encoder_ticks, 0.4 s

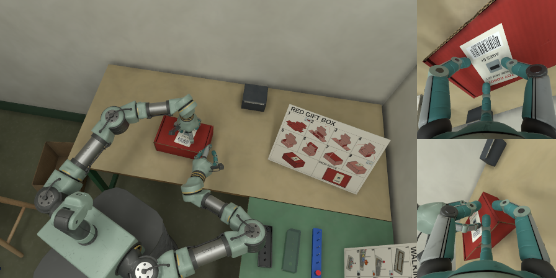R joints 93 42 -104 132 35 -84 -63, 580 -104 899, 90 28 -33, -31 -11 -95, 24, tips 0 -20 146, 18 10 147, -18 10 147. L joints 100 6 -94 56 -119 112 120, 619 31 863, 4 1 -100, -28 96 -1, 63, tips 0 38 146, 33 -22 147, -35 -21 147. Torso joints 195. Base. Camera 49 -449 2163, 40 26 -88, 56 -83 0
3110,2528,869,3548,2445,1094,1336,24,0,-20,146,18,10,147,-18,10,147,3186,2115,978,2683,698,3319,3411,63,0,38,146,33,-22,147,-35,-21,147,195,0,0,2048

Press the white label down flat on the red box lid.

3110,2528,869,3547,2444,1095,1336,24,0,-20,146,17,10,147,-18,10,147,3172,2135,978,2722,692,3291,3394,61,0,38,147,33,-20,146,-34,-19,146,195,0,0,2048
